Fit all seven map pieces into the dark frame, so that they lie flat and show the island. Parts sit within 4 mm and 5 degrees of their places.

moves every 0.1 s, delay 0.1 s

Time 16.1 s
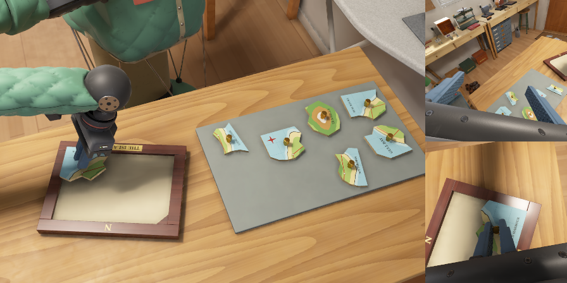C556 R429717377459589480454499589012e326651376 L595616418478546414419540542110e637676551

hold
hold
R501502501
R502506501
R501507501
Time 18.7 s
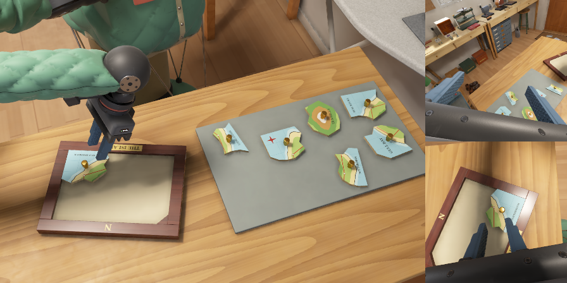C556 R441709380461589475445499584032e337642372 L595616418478546414419540542110e637676551

R556496508499487500500e567471483
R556499508499487500500e568478485
R555499508499487500500e566482488
R556499508499486500500e565486490
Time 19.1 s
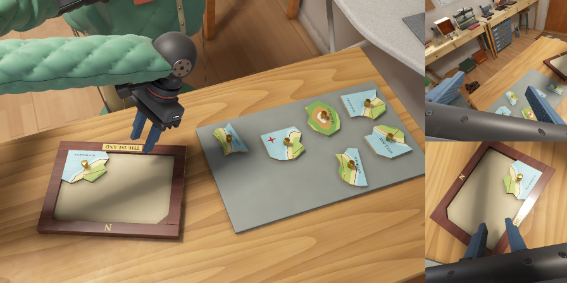C556 R465707383465588467430499572032e364628366 L595616418478546414419540542110e637676551

R554498508499486500500e562489493
R555498508499486500500e562492495
R555499508499487500500e560495497
R556499508499487500500e559497499
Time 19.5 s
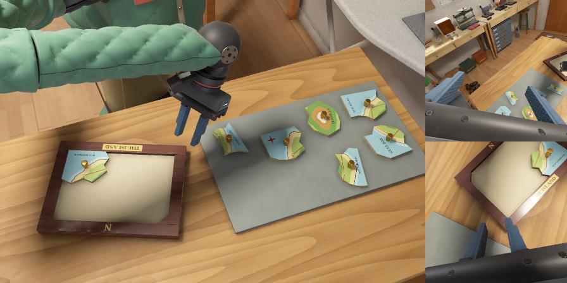C556 R489707386471587459418499557032e390622363 L595616418478546414419540542110e637676551

R556499508499487500500e557498501
R555499508499486500500e554500502
R554499508499486499500e552502504
R555499508499486499500e552503505
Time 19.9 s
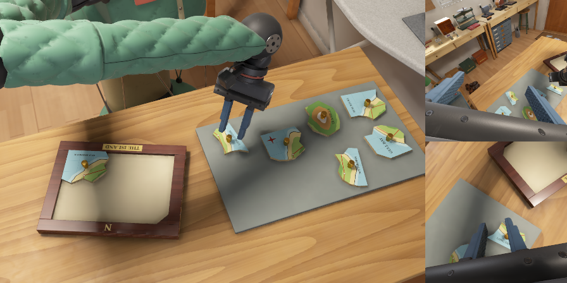C556 R513707390479586454408499540032e413620364 L595616418478546414419540542110e637676551

R556498508499487499500e551504507
R555498508499487500500
R555498507499487500500
R555498507498486499500
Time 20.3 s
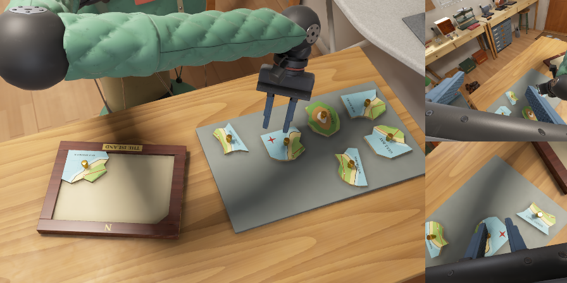C556 R537707393488585449402499522032e433620368 L595616418478546414419540542110e637676551

R555499508498486499500e544508511
R555499509499486499500e544508513
R556498509499487499500
R555498508499487499500
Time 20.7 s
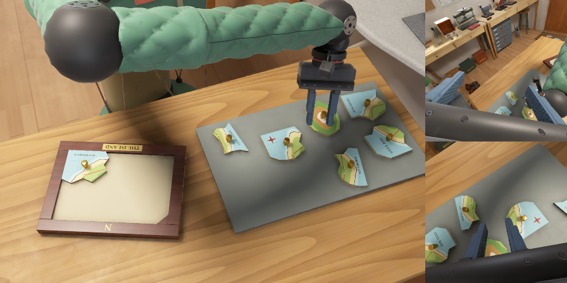C556 R561707397498585447400499502032e451621373 L595616418478546414419540542110e637676551

R555498508498486499500
R556498508498486499500
R554499508499487499500e539514517
R548504507499489499500
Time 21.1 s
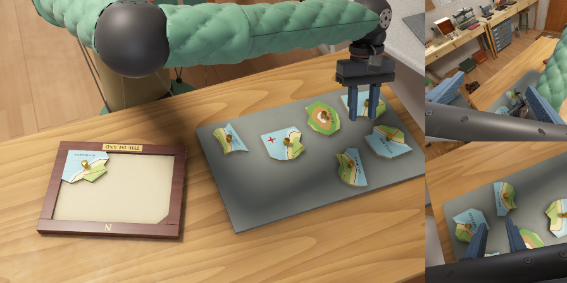C556 R588708401510584446402499481032e471626381 L595616418478546414419540542110e637676551

R540509506499490498500
R524513503499493499500
R510514500
R502508499500499499500
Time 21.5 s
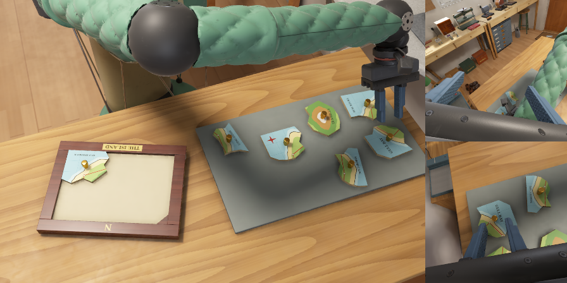C556 R600713403515583446404499471032e479631384 L595616418478546414419540542110e637676550

R499502500
hold
hold
hold
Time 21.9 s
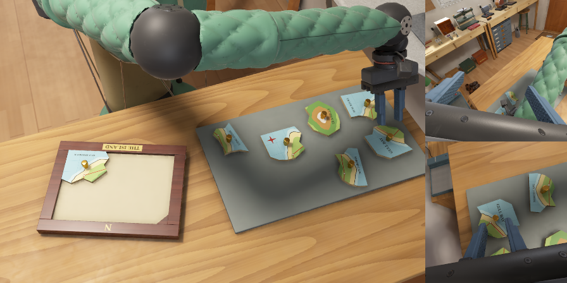C556 R600714403516583447404500471032e479632384 L595616418478546414419540542110e637676550

hold
R498498499
R497498499
hold
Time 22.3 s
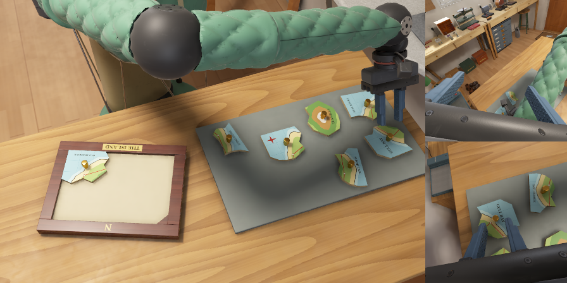C556 R600714403516583447404500471032e479632384 L595616418478546414419540542110e637676550

hold
hold
R501504495
R503510491
R504516488
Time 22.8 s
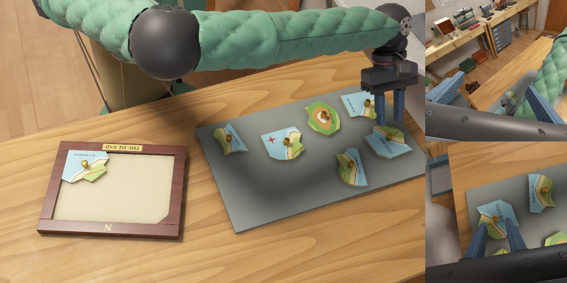C556 R600714402516583447404500471032e479632384 L595616418478546414419540542110e637676551

R504517489
R503514492
R501509496
R499503499
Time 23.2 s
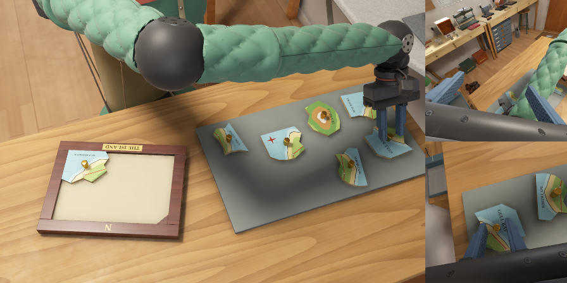C556 R602722397516583447404500471032e480638382 L595616418478546414419540542110e637676551

hold
L498498500
R499498500500500500468
hold
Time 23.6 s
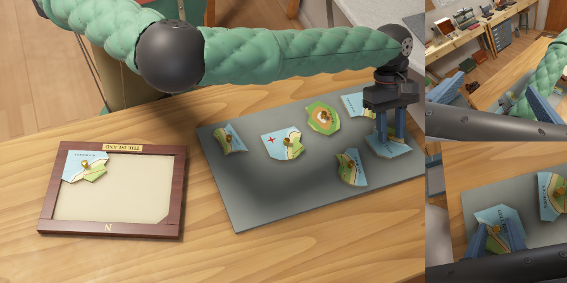C556 R602723397516583447404500471032e480638382 L595616418478546414419540542110e637676551

hold
hold
hold
hold
R498499500
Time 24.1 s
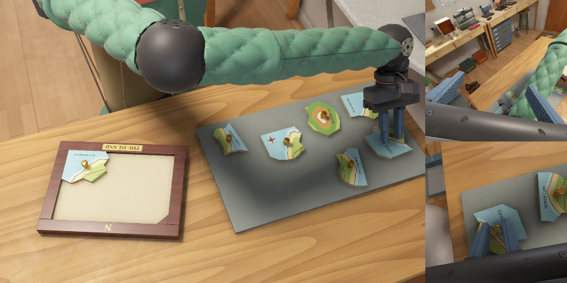C556 R602723397516583447404500471013e481638382 L595616418478546414419540542110e637676550

hold
hold
hold
R497489500
R494480499500499500500
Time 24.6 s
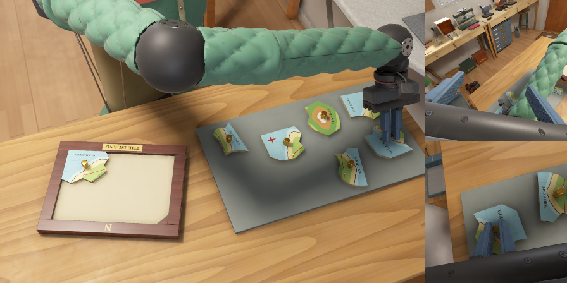C556 R602723397516583447404500471012e480638382 L595616418478546414419540542110e637676550

R484471496500496500500e485487495
R473470492500494500500
R461474488500491500500
R452484486500489500500
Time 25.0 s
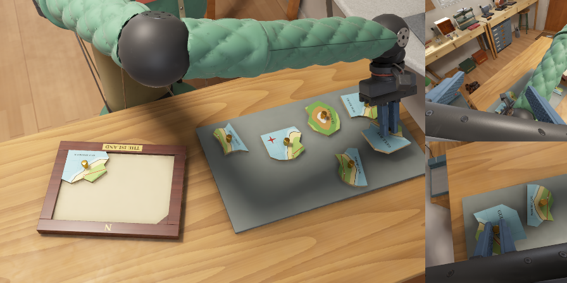C556 R594712395520583448406500465012e467630377 L595616418478546414419540542110e637676550

R448491484500488500500e447497474
R447496484500488500500e445500475
R448498485500488500500e445503477
R447498484500488500500e442506478
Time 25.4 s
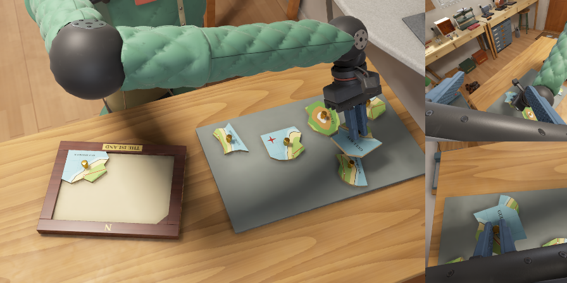C556 R574709388529583452414500449012e442627367 L595616418478546414419540542110e637676551

R446499484501488501500e440508480
R447499485501488501500e440510483
R448499485500487500500e438512486
R449499485500488500500e437513489
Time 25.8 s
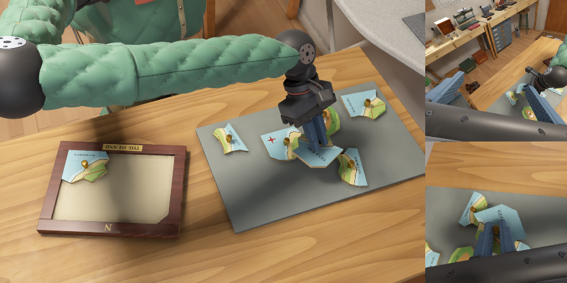C556 R554709382536583457423500436012e421629361 L595616418478546414419540542110e637676551

R448499485500488500500e435516492
R446499485500488500500e432516496
R446499485500488500500e432519499
R446498485500487500500e432521503
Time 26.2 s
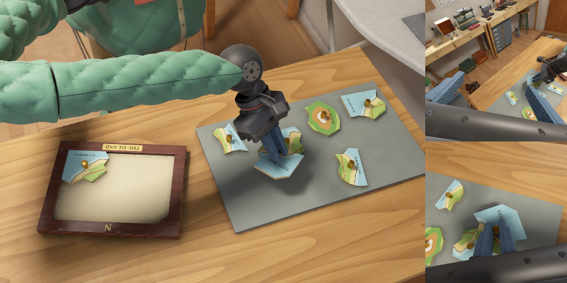C556 R530709375544583465438500422012e384635358 L595616418478546414419540542110e637676551

R447498485500487501500e432523506
R447499485501488501500e432524510
R446500484501488500500e433528514
R447499485500488500500e436529517
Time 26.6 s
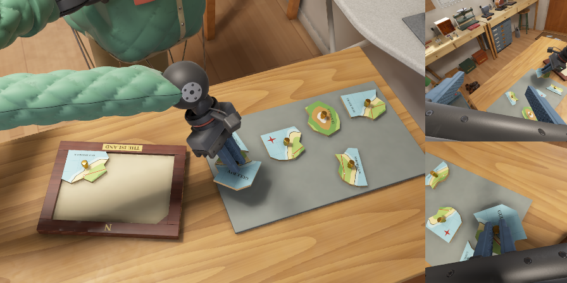C556 R511709369548583473451500413012e361642361 L595616418478546414419540542110e637676551

R447498485500488500500e439529521
R448498486500487500500e442528524
R447500486500487500500
R448503486500488500500
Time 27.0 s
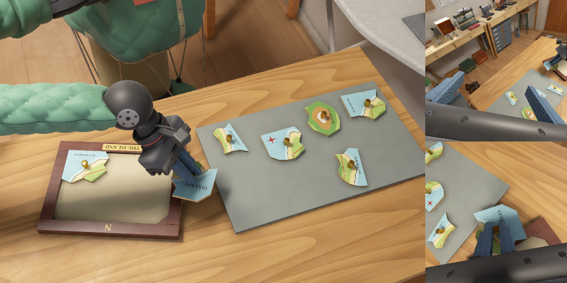C556 R489709363553583482467500405012e333655370 L595616418478546414419540542110e637676551

R454510487500490501500
R466516491500492501500
R480519495500495500500
R491517498500497500500
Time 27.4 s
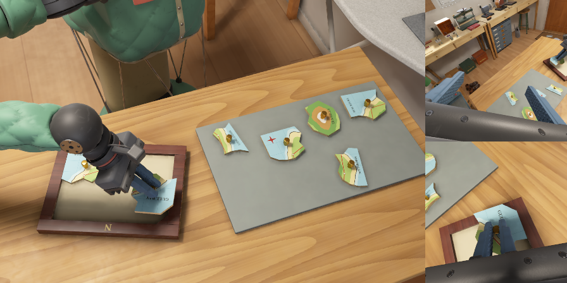C556 R470713357555583490482500402012e315668381 L594616418478546414419540542110e637676551

R497509500
hold
hold
hold
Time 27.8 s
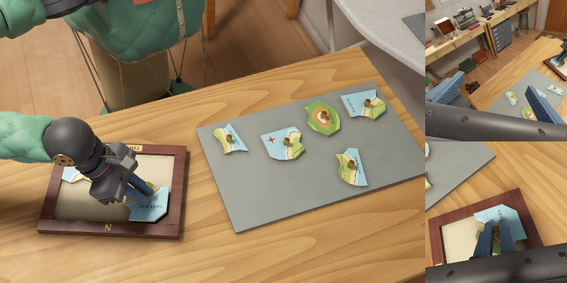C556 R467718356555583492484501401012e312671383 L595616418478546414419540542110e637676551

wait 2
R502499502
hold
R501498502
hold
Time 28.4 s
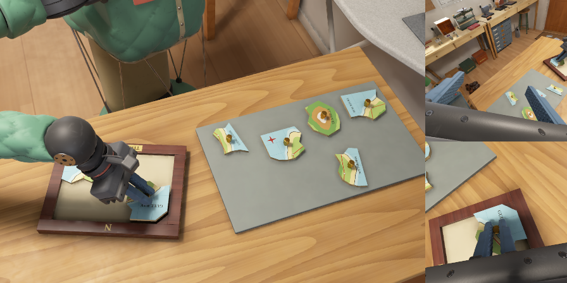C556 R468718357555583492484501401012e313671382 L595616418478547414419540542110e637676551

hold
R499500502
R499502502
R499504501
R499505501
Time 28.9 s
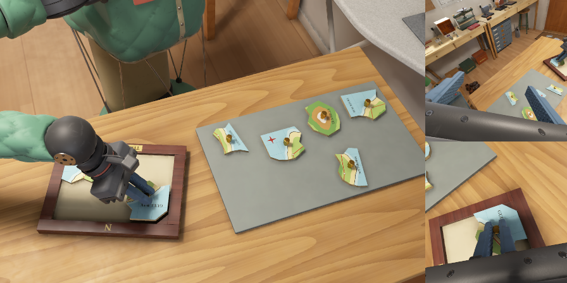C556 R468719357555583492484501401012e313671382 L595616418478546414419540542110e637676551

R499504501
R500502501
R501501500
R502501499e507493495
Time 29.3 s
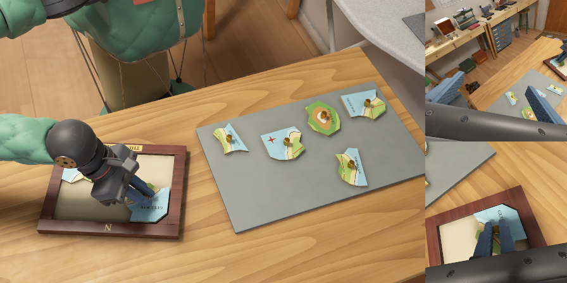C556 R467721357555583492484501401012e313672383 L595616418478547414419540542110e637676551

R502500499
R502499499
R501500499
R501499499499500500500
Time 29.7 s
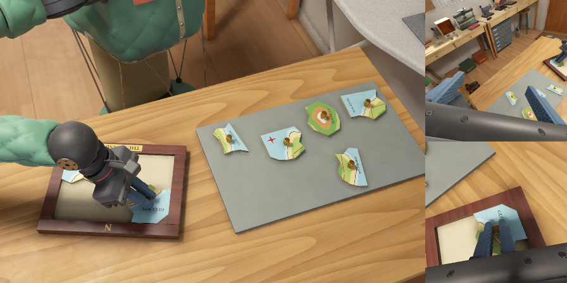C556 R468721356555583492485501401012e313670382 L594616418478546414419540542110e637676551

R501499500
hold
R501499500500500500520
hold
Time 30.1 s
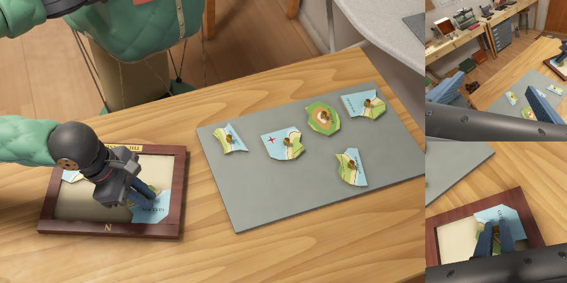C556 R468721356555583492485500401018e314670382 L594616418478547414419540542110e637676551

hold
hold
R500497502
R501489502
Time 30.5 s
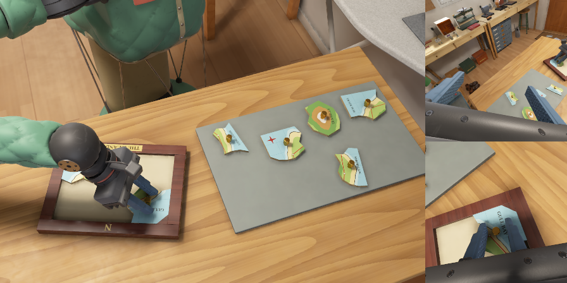C556 R469722356555583492485500401032e314670381 L595616418478547414419540542110e637676551

R504480503499501500500
R513471508499503500500
R523468515500506500500
R535473521500509500500e537470477
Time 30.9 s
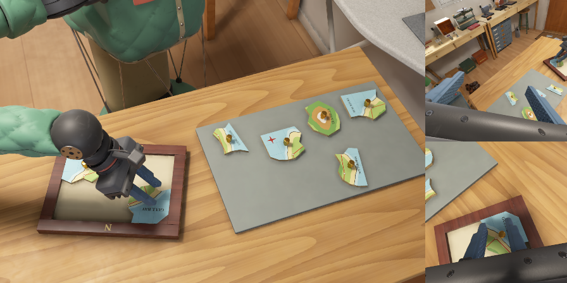C556 R472713358555583490482500402032e316668380 L594616418478547414419540542110e637676551

R543482525500511500500e547464473
R548490528500511500500e556463471
R548495529500512500500e561465472
R548498529500512500500e566466474
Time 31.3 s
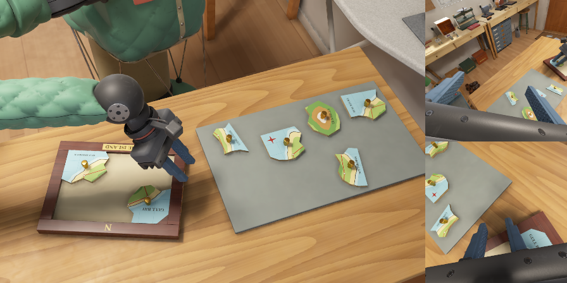C556 R490707368552583482467500406032e333654371 L595616418478547414419540542110e637676551

R547498529500512499500e570468478
R547498528499512499500e573470481
R547498529499513500500e577472484
R547499529500513500500e579475488
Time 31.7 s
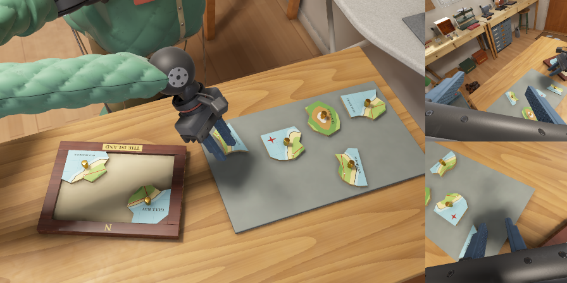C556 R513707381547583471448499414032e369637361 L595616418478546414419540542110e637676551

R546499528500512499500e578479493
R545498527500512499500e577481497
R545499528500512500500e578483501
R546499528500512500500e579486506
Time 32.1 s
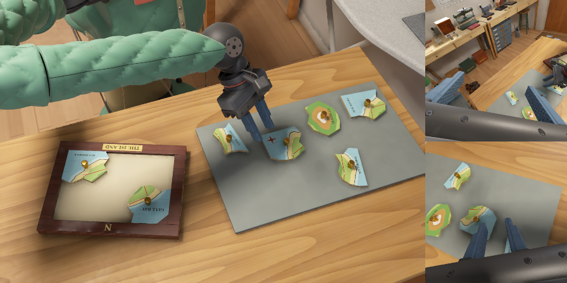C556 R533707393541583463434500425032e400627360 L595616418478546414419540542110e637676551

R546498528500512499500e577489510
R546498528500513499500e576491514
R544499527500512500500e573494517
R545499528500512500500e572497520
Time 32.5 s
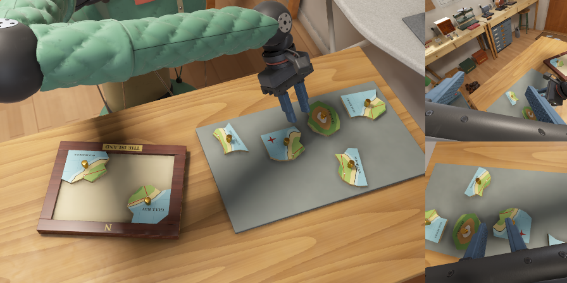C556 R552707404534583456422500438032e431622366 L595616418478546414419540542110e637676551

R546498529500512499500e570499523
R546498529500512499500e568501526
R545498528500512500500e564503528
R546498528499512500500e564506531
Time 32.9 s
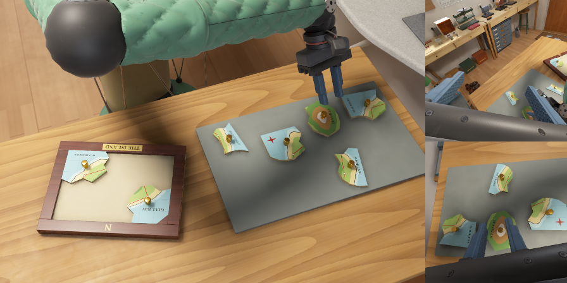C556 R570707415527583452413500451032e452620374 L595616418478546414419540542110e637676551

R545499528499512500500e561509532
R539504525500511499500e553512529
R533510521500509499500
R519514513500505499500
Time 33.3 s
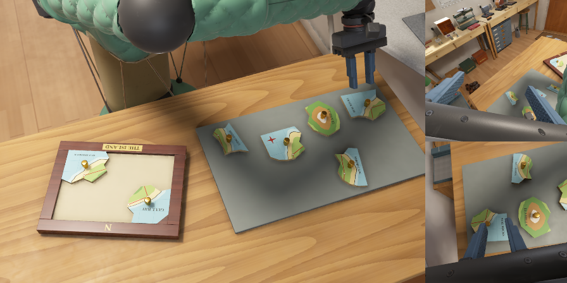C556 R588709426518583448406499466032e475621388 L595616418478546414419540542110e637676550

R508514506500502499500
R501508501
R499502501500500500500
hold
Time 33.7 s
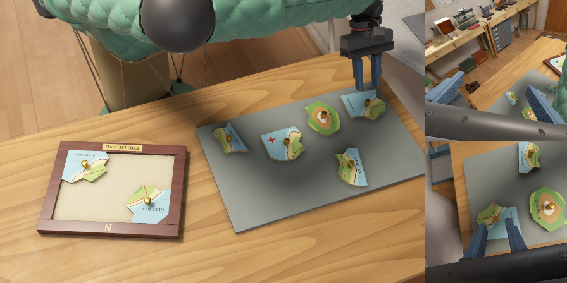C556 R592714428517583447405500470032e483625391 L595616418478546414419540542110e637676550

R499499501
hold
hold
R498498499
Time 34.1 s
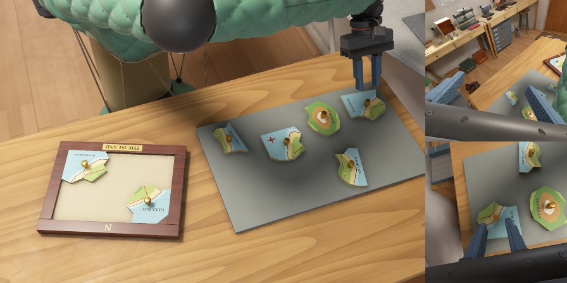C556 R592714428517583447405500470032e483625392 L595616418478546414419540542110e637676550

R497499499
hold
hold
hold
R501504496501500500500
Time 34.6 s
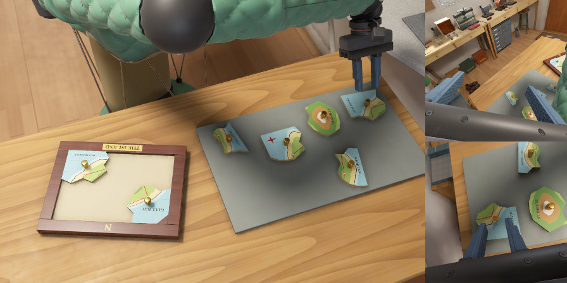C556 R592714428517583447405500470032e483625391 L595616418478546414419540542110e637676550

R503510491503500501500
R504515488504500501500
R504516488503500500500
R502514491502500500500
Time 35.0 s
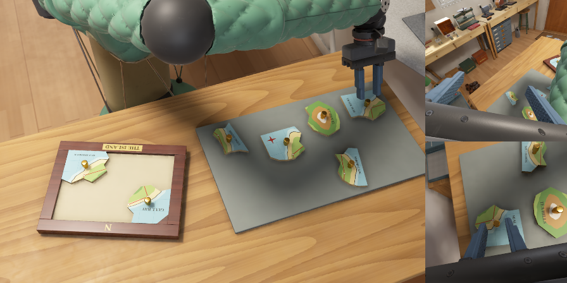C556 R593719424516585450405500470032e483629389 L595616418478546414419540542110e637676550

R500509496
hold
R499500500
hold
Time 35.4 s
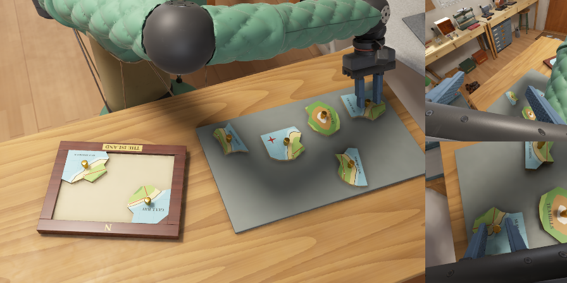C556 R594723422516586451405500470032e483633387 L595616418478546414419540542110e637676550

R499499499500500500468
hold
R498498500
R498498501
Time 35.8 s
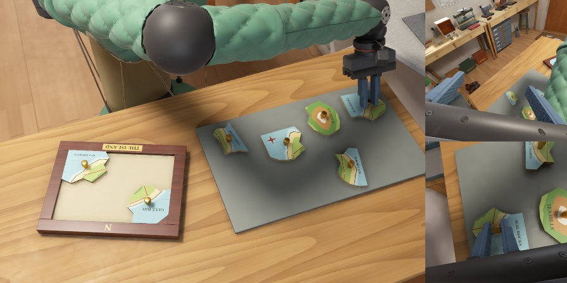C556 R594723422515586451405500470013e483633387 L595616418478546414419540542110e637676550

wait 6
R499498501
hold
hold
hold
R497488500
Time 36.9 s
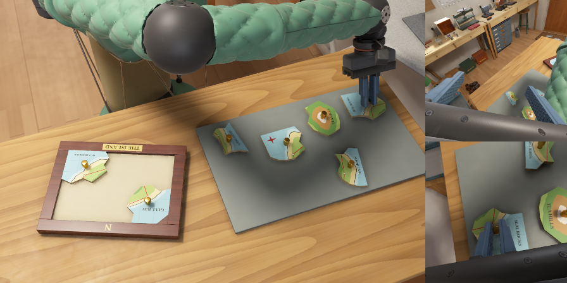C556 R594723422515586451405500470012e484633387 L595616418478546414419540542110e637676550

R494478498500499500500
R485470495500497500500e484486495
R474468491499495499500
R462472486499492499500
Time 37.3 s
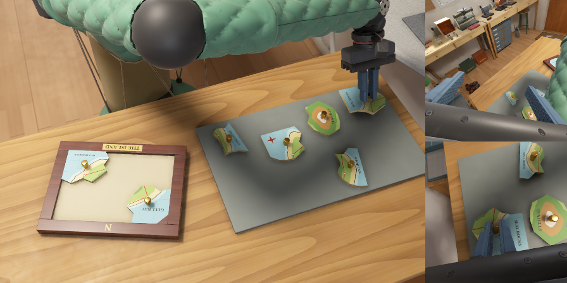C556 R589713420518586451406500466012e476626385 L595616418478546414419540542110e637676550

R453481482500490499500
R449491479500489499500
R450496480499489499500e448500473
R450498481499489500500e446501475
